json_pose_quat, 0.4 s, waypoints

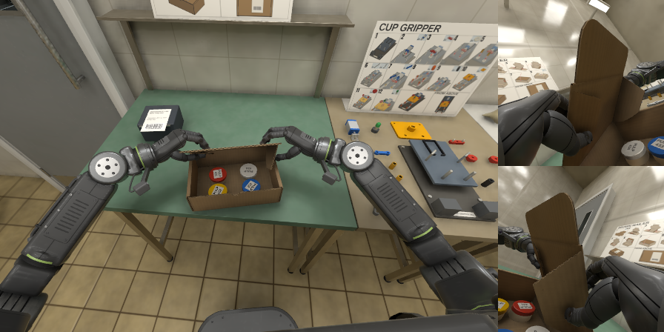R 498 -86 969, 21 75 -62, 49 47 73, 33, tips 13 17 104, 18 64 105, 3 61 105, -10 57 102, -24 59 92. L 497 84 975, 22 -73 -65, -47 50 -73, 5, tips 14 -31 103, 16 -52 104, 3 -46 103, -10 -46 102, -23 -48 92. Base. Camera 127 -6 1359, 63 -5 -77, -7 -100 0
{"right": {"position": [0.498, -0.086, 0.969], "rotation": [0.020, -0.279, -0.856, -0.434], "gripper": 0.033, "thumb": [0.013, 0.017, 0.104], "index": [0.018, 0.064, 0.105], "middle": [0.003, 0.061, 0.105], "ring": [-0.010, 0.057, 0.102], "little": [-0.024, 0.059, 0.092]}, "left": {"position": [0.497, 0.084, 0.975], "rotation": [0.002, 0.271, -0.866, 0.419], "gripper": 0.005, "thumb": [0.014, -0.031, 0.103], "index": [0.016, -0.052, 0.104], "middle": [0.003, -0.046, 0.103], "ring": [-0.010, -0.046, 0.102], "little": [-0.023, -0.048, 0.092]}, "base": [0.000, 0.000, 0.000]}

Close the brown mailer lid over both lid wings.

{"right": {"position": [0.511, -0.085, 0.959], "rotation": [-0.010, -0.263, -0.857, -0.443], "gripper": 0.031, "thumb": [0.013, 0.019, 0.104], "index": [0.018, 0.063, 0.105], "ring": [-0.010, 0.058, 0.102]}, "left": {"position": [0.509, 0.084, 0.964], "rotation": [-0.054, 0.244, -0.867, 0.432], "gripper": 0.000, "thumb": [0.012, -0.044, 0.099], "index": [0.017, -0.040, 0.100], "middle": [0.004, -0.043, 0.102], "ring": [-0.010, -0.047, 0.102]}}
